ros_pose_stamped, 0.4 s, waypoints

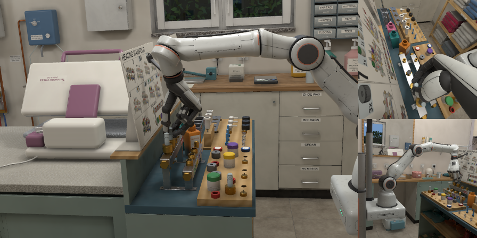R 732 -24 1039, 40 6 -92, -68 -65 -34, 9, tips 20 52 176, 33 79 176, 8 85 178, -15 61 80, -31 59 72. Base. Camera 450 1349 1435, 17 -95 -25, -98 -17 -5
pose: {position: {x: 0.7324, y: -0.0241, z: 1.0388}, orientation: {x: -0.892, y: 0.402, z: -0.174, w: 0.110}}
gripper: {position: 0.0089}
thumb: {thumb_x: 0.0199, thumb_y: 0.0520, thumb_z: 0.1760}
index: {index_x: 0.0332, index_y: 0.0793, index_z: 0.1760}
middle: {middle_x: 0.0082, middle_y: 0.0851, middle_z: 0.1781}
ring: {ring_x: -0.0147, ring_y: 0.0609, ring_z: 0.0797}
little: {little_x: -0.0313, little_y: 0.0594, little_z: 0.0720}
base: {forward: 0.0000, left: 0.0000, turn_left: 0.000}

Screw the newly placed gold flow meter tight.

pose: {position: {x: 0.7333, y: -0.0239, z: 1.0378}, orientation: {x: -0.820, y: 0.534, z: -0.186, w: 0.086}}
gripper: {position: 0.0000}
thumb: {thumb_x: 0.0246, thumb_y: 0.0725, thumb_z: 0.1685}
index: {index_x: 0.0322, index_y: 0.0752, index_z: 0.1742}
middle: {middle_x: 0.0081, middle_y: 0.0717, middle_z: 0.1721}
ring: {ring_x: -0.0145, ring_y: 0.0617, ring_z: 0.0787}
little: {little_x: -0.0304, little_y: 0.0591, little_z: 0.0722}
base: {forward: -0.0001, left: 0.0000, turn_left: 0.000}
